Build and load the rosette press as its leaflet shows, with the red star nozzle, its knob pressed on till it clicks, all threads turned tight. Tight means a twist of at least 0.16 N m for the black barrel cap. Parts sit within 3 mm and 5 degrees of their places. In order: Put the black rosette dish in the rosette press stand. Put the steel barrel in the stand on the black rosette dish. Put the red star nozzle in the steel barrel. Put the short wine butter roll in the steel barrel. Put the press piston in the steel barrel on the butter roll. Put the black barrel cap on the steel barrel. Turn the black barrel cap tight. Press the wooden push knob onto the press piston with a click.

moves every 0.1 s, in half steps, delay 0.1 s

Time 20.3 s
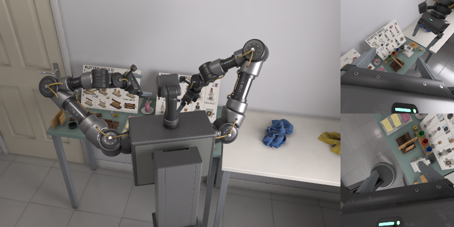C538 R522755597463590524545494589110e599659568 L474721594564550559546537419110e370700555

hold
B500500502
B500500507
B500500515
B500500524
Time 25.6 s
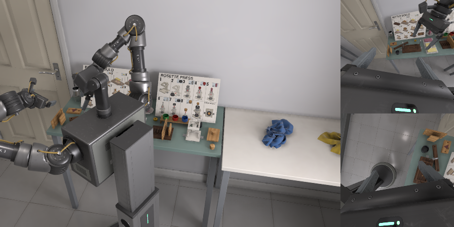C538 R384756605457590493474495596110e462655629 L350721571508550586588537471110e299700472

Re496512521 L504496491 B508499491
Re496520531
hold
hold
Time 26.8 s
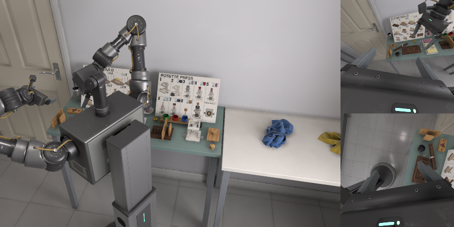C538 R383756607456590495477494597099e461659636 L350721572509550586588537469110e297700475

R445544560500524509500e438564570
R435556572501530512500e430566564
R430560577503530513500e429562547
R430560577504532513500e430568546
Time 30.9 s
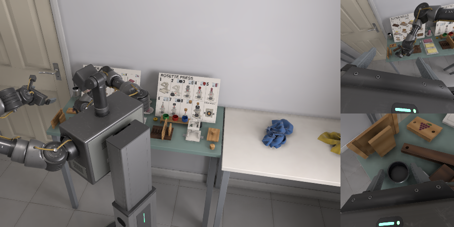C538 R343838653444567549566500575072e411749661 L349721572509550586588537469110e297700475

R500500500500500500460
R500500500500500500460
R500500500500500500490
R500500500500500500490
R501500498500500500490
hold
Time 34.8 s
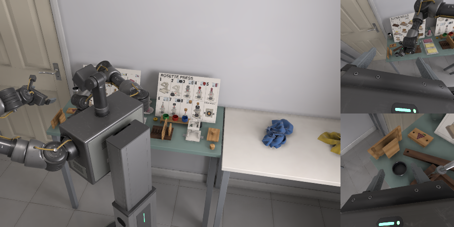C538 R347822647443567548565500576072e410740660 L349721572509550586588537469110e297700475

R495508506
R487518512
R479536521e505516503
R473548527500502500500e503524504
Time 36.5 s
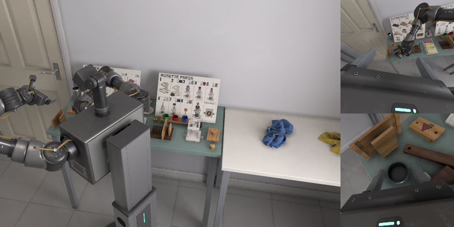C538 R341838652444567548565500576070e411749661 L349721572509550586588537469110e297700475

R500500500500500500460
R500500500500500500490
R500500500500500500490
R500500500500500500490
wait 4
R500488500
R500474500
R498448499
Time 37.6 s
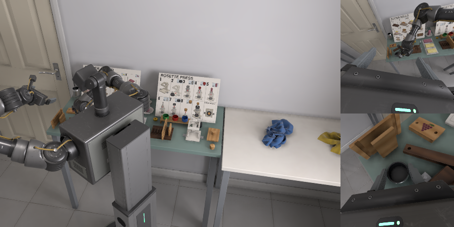C538 R341836652444567548565500576057e411747661 L349721573509550586588537469110e297700475

R496426496
R492408494e490438497
R492400494
R496400503
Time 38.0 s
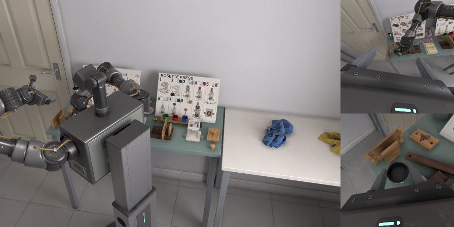C538 R340822651443567548565500576057e410737661 L349721573509550586588537469110e297700475

R505404512
R522408522
R539412529
R547420530
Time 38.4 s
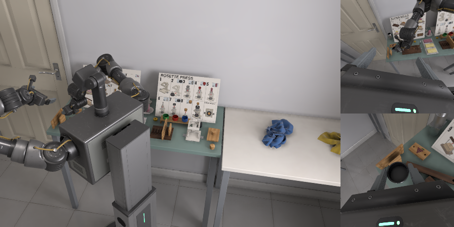C538 R342804654444567548565500576057e416725664 L349721572509550586588537469110e297700475

R548428529
R536446522e546454512
R522464513e529468505
R510484507
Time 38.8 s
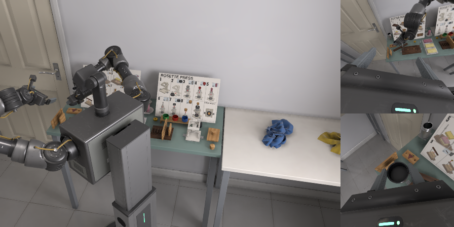C538 R350792659443567548565500576057e424717667 L350721573509550586588537469110e297700475

hold
hold
hold
hold
B500500498
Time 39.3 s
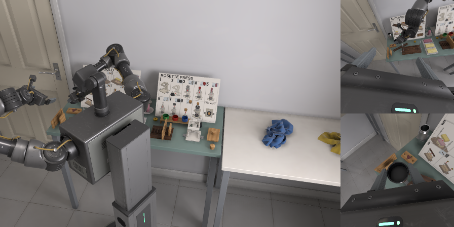C538 R351790659444567548565500576057e426715667 L349721573509550586588537469110e297700475

B500500494
B500500487
R502498501 B500500479
R504498502 B500500471
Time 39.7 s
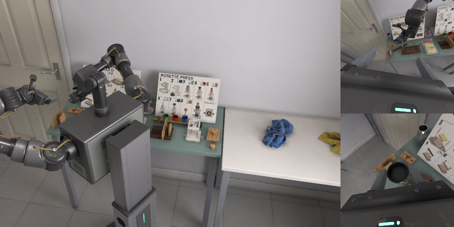C538 R355790661445567550567500574057e431715667 L350721574511550586587537467110e295700480

B500500464
R504500502 B500500458
L502500501 B500500452
B500500446
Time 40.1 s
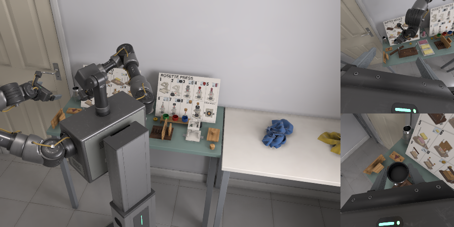C538 R371790670451567556575500566057e449715667 L357721584521550584583537458110e291700498

R502500501 B500500441
L504500502 B500500436
B500500431
R503500499 B499500426
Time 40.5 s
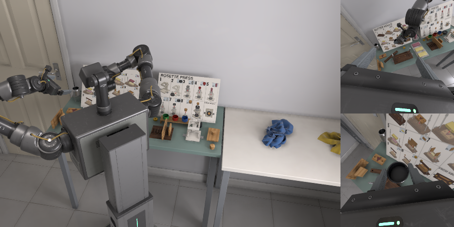C538 R395790679460567562584500554057e469716664 L367721596534550580575537446110e289700518

B499500423
L501498498 B500500419
R503498499 B500500418
R500498500500502500500 B500500415
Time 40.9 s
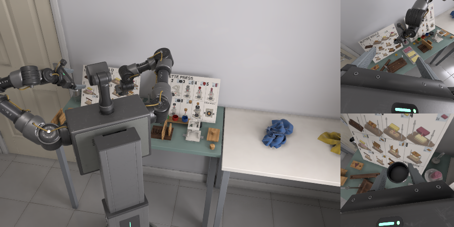C538 R431790684475567570594500534057e500716654 L386721610551550571561537430110e292700551

B500500413
B500500414
R501500498 B499500413
B499500413
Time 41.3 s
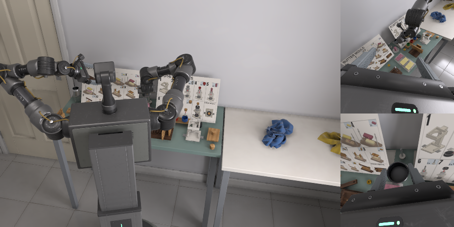C538 R477790680496567574600500505057e537715628 L413721621568550554539537416110e309700595

B500500414
B500500417
B500500418
B500500423
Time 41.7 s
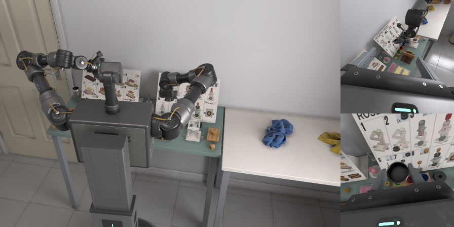C538 R515790665514567573598500480057e560715601 L438721624579550535517537409110e331700625

B500500426
B499500430
B499500434
B500500440
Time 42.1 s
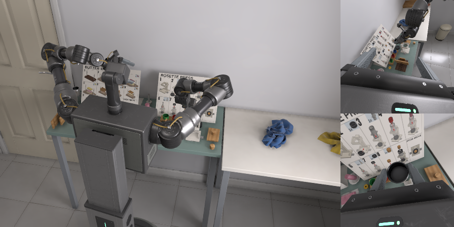C538 R544790645530567568592500460057e574715573 L460721622585550517497537407110e354700645

B500500445
R499500502 B500500452
L497500501 B500500458
R497498501 B500500465
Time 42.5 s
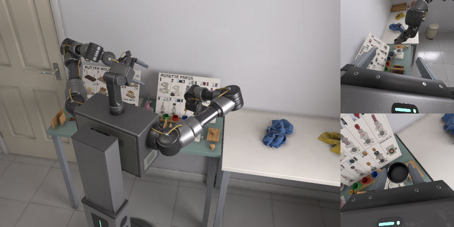C538 R562790627540567563584500446057e580715553 L475721617587550504483537409110e373700656

B500500471
R497498501 L497500501 B500500479
L497500501 B500500486
R496500503 B500500493
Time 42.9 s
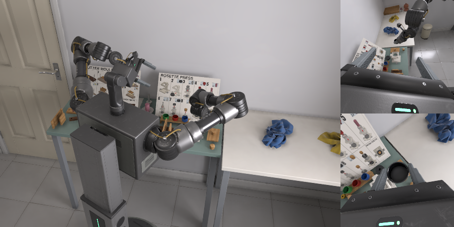C538 R569790618545567559580500440057e582715544 L482721614587550497476537410110e382700660

hold
hold
R500498500500498500500
hold
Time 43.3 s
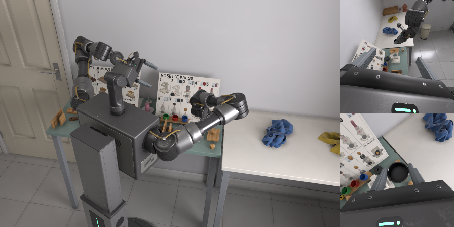C538 R570790617545567559579500439057e582715543 L483721614587550496475537410110e383700660

hold
L500500500
hold
hold
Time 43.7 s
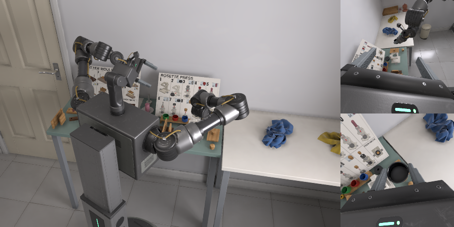C538 R570790617544567559580500440057e582716543 L483721614587550496475537410110e382700660

hold
hold
R495512493500496500500
R488526487500490500500
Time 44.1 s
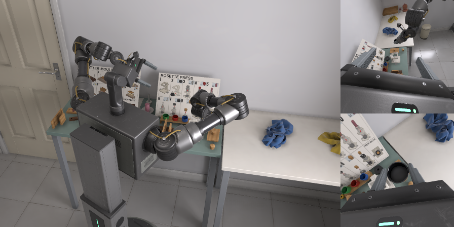C538 R569791617544567560580500440057e582716543 L483721614587550496475537410110e382700660

R477552475500482500500
R465574467500474500500
R454592462500468500500
R449596463502466501500
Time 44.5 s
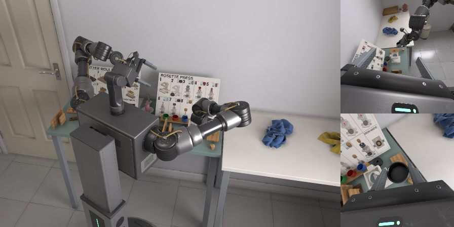C538 R563803611535567565588500453057e588729536 L483721614587550496475537410110e382700660

R444594474502466501500e530618421
R439586487502468501500e517610435
R434576512502470501500e501596467
R432564529502472501500
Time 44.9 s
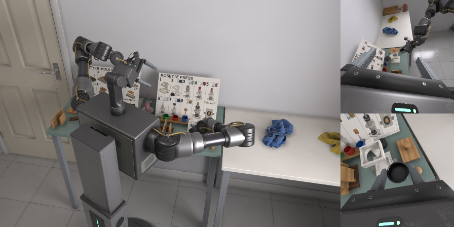C538 R552821608521567571596500472057e592749526 L483721613587550496475537410110e382700660

R445546535503478499500
R462530528502486501500
R479514514502492501500
hold
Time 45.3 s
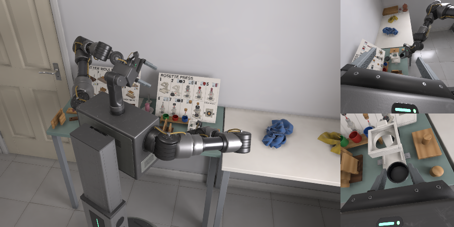C538 R544828614513567573599500483057e589758528 L483721614587550496475537410110e382700660

hold
hold
hold
hold
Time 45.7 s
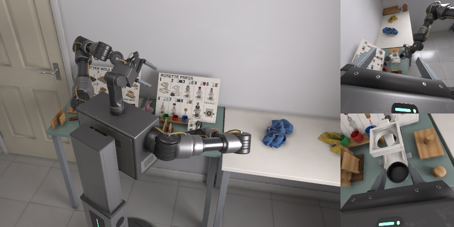C538 R544828613512567574599500483057e589758527 L483721614587550496475537410110e382700660

hold
R500500500
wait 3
R497510505
R494520513498502499500
R491532522
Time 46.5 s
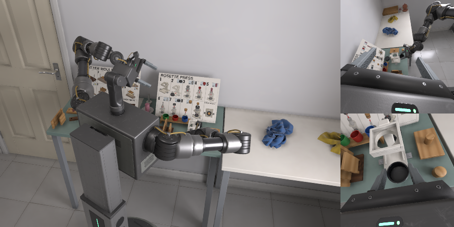C538 R544829614512567573599500483057e589759528 L483721614587550496475537410110e382700660

R489534530
R497528541
R504512551
R510504552
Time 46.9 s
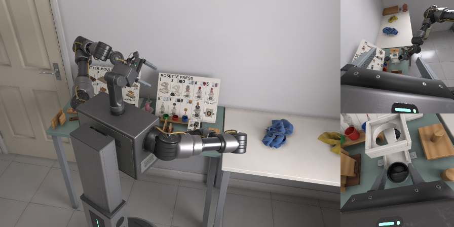C538 R543834621513567573598500482057e585763534 L483721614587550496475537410110e382700660

R510502547
R508500538e487494530
R505500530e490494524
R503502521e494496517
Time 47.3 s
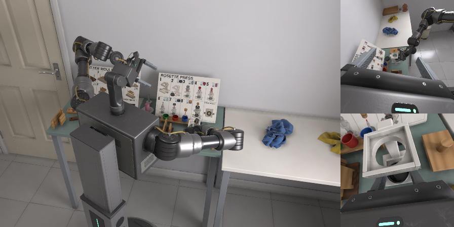C538 R544835629513567573598500482057e583762540 L483721614587550496475537410110e382700660

R502504514
R502504505
R502502501
hold
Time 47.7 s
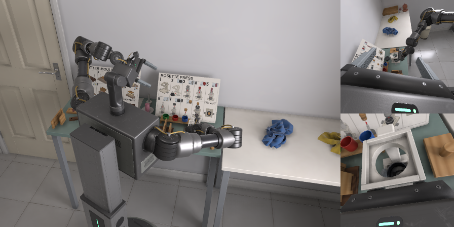C538 R545836632513567573598500483057e583762541 L483721614587550496475537410110e382700660

hold
R502502501498502499515
hold
R500502500500500500500
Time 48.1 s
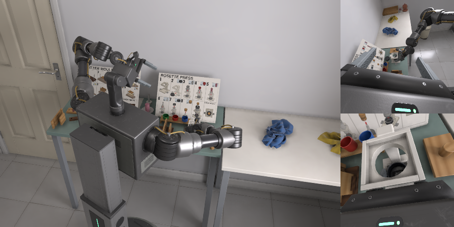C538 R545835632514567573598499482068e582762541 L483721614587550496475537410110e382700660

hold
hold
hold
R495496488 L494504513500498500460
R492490471 L486510529497494501460
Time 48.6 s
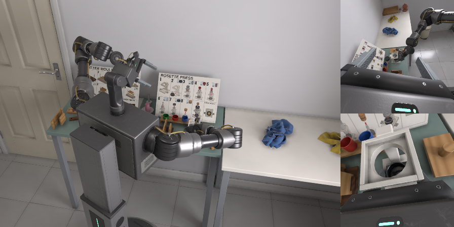C538 R545836632513567573598500482072e583762541 L483721614587550496475537410110e382700660

R490480448 L471520557495488502460
R489474432 L461528579494484504469
R496468418495506502500 L452536597492480503500
R511462411491512504500 L449538602491478504500
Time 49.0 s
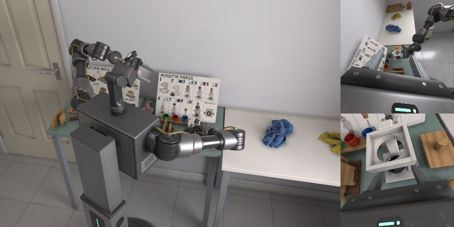C538 R543832621513567573598500482072e587760534 L477725625586551502482534408063e370710661

R532454409485520508500e522424482 L447540606491476504500
R552452410479526512500e517400493 L446540607491476504500
R569452420476532513500e510392498 L444542604491478504500
R580454430473534513500 L440542602491478504500
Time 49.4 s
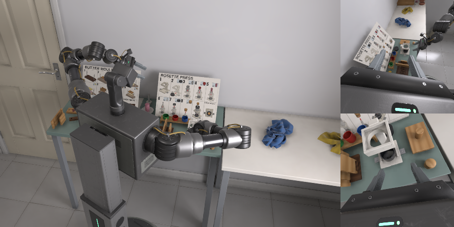C538 R550823604518575563595503469072e591744530 L467733645584553511495527404062e355721658

R585454442473534513500 L437542600491478504500
R588454445471534513500 L436540598493476505500
R589456448471534513500 L431540593493476505500
R589458453474534512500 L428540589491476504500
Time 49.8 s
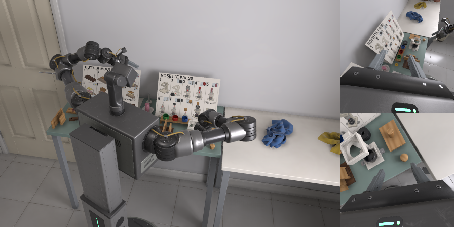C538 R565815593523586545586504449072e593730523 L454741664580557520509522403062e343728652

R589460455476532513500 L422542589489474504500
R587464461477530511500e502458465 L419544587489472504500
R571472470482522509500 L414544582490470506500e453510463
R547482481487516507500 L411544579490470506500
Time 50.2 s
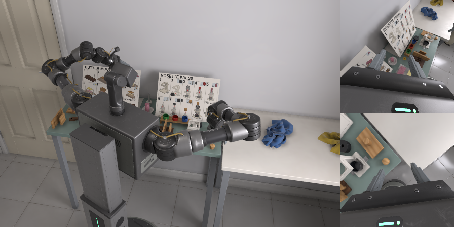C538 R580808586523593529575502434072e593724517 L441748679575560528522516404062e335732647

R523492489 L411540576488470505500
L406544572488470505500
R503500499498500499500 L403542568488470505500
L401544564488470505500
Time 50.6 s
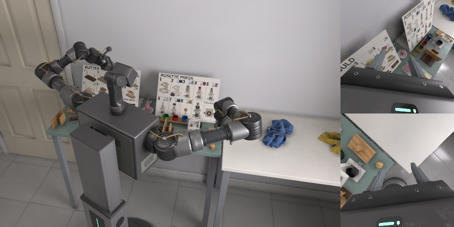C538 R587806583522595522570500429072e593722515 L421757695566565538542509410062e326734639

L401542564488468505500
L399544564487468507500
L401542560490470506500
L399544559490470506500
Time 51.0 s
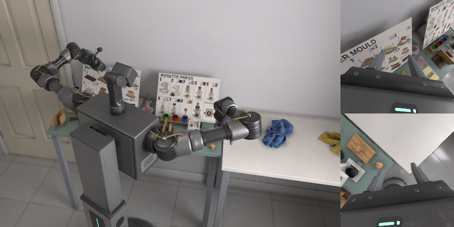C538 R587806583522595522570499429072e593722516 L402766707555571544560504420062e322735635

L397544554488470505500
L395546553488470505500
L394548547487466507500
L393550545487464509500
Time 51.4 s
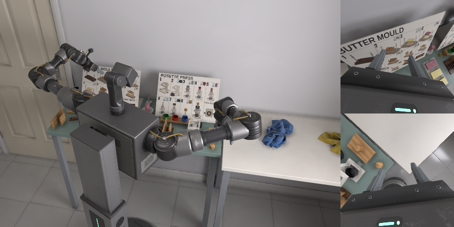C538 R587806583522595522570500429072e593722516 L385773716545575548572501431062e321735633

L395550539485462508500
L394550537486462506500
L394550532486462506500
L394552530485462508500
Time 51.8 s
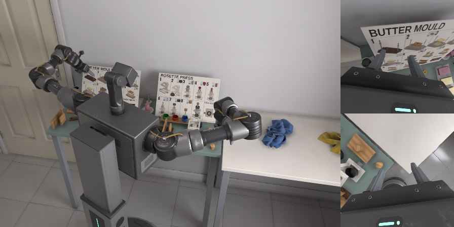C538 R587806583522595522570500429072e593722516 L361784724528583549588498453062e322736634

L392552529485462508500
L394552528487462509500
L409552521487466507500
L428550518490472506500
